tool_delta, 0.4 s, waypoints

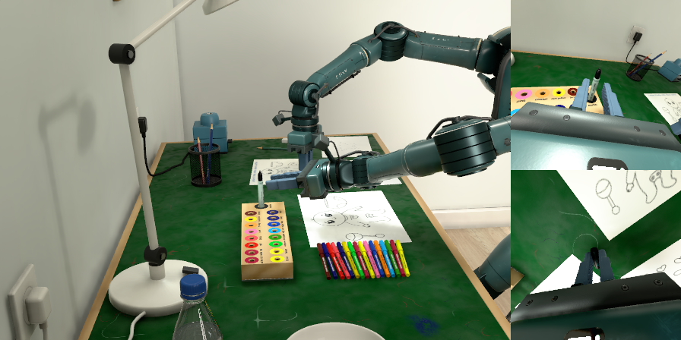R 104 557 1551, 0 100 -1, 47 1 88, 12. L 20 497 1343, -92 19 33, 33 -2 94, 24. Base. Camera 594, -1 33 94, 100 4 0

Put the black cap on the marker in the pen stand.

R499461466534510467488 L488500436531479477500 B500500500
